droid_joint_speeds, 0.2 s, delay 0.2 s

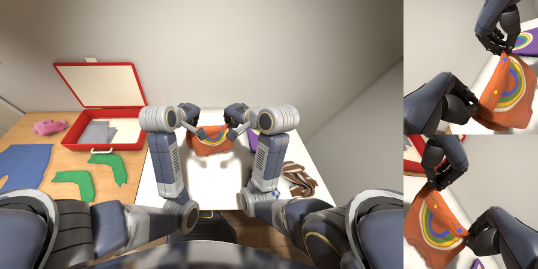R joints -11 25 4 125 10 -104 -17, 454 -112 1007, 21 0 -98, 86 47 18, 0, tips 15 42 124, 16 60 126, 3 55 125, -13 50 122, -28 53 110. L joints -60 35 42 121 -16 -97 -26, 455 36 1007, 21 0 -98, -87 46 -19, 0, tips 16 -38 123, 22 -51 126, 2 -47 125, -12 -47 122, -28 -49 109. Torso joints 578. Base. Head 0 54. Camera 106 -1 1429, 58 0 -81, 0 -100 0

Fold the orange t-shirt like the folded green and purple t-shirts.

[0.00, -0.13, 0.00, -0.22, 0.01, 0.32, -0.05, 1.00, 0.000, 0.000, 0.000, 0.000, 0.000, 0.000, 0.000, 0.000, 0.000, 0.000, 0.000, 0.000, 0.000, 0.000, 0.000, 0.08, -0.11, 0.08, -0.21, 0.16, 0.23, -0.01, 1.00, 0.000, 0.000, 0.000, 0.000, 0.000, 0.000, 0.000, 0.000, 0.000, 0.000, 0.000, 0.000, 0.000, 0.000, 0.000, 0.000, 0.000, 0.000, 0.00, 0.00, 0.00]
